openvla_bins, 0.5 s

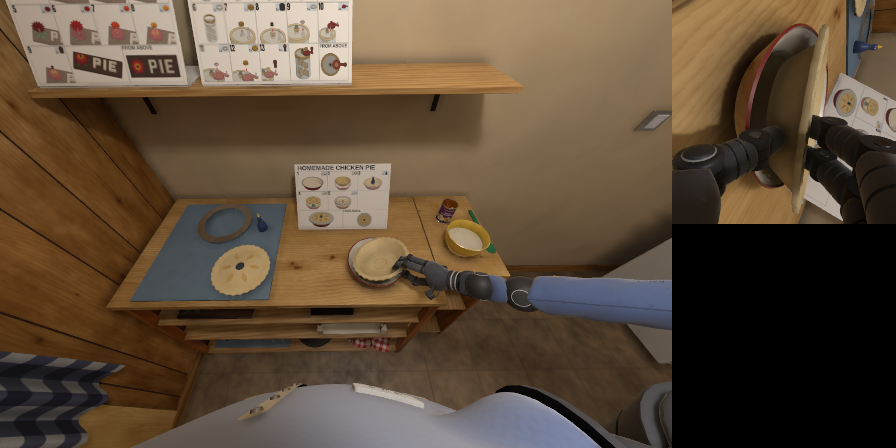R 244 170 854, -66 -4 75, -43 -80 -42, 5, tips 0 -10 176, 15 19 179, -15 16 179. Base. Head 0 49. Camera 836, -1 -66 -75

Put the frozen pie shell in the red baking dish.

131 127 123 123 133 124 22 128 122 128 128 134 128 128 134 128 128 128 128 128 128
